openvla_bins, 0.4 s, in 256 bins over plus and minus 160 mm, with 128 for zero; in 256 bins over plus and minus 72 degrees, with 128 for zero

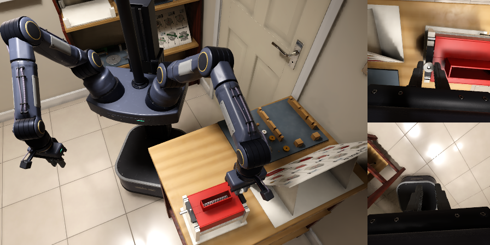R -479 157 985, 3 62 79, -99 -11 12, 24. L 185 218 837, 3 62 79, -94 29 -20, 20. Base. Camera 969, -3 -62 -79

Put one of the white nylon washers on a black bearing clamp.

128 128 128 128 128 128 55 128 133 134 128 128 128 0 128 128 128
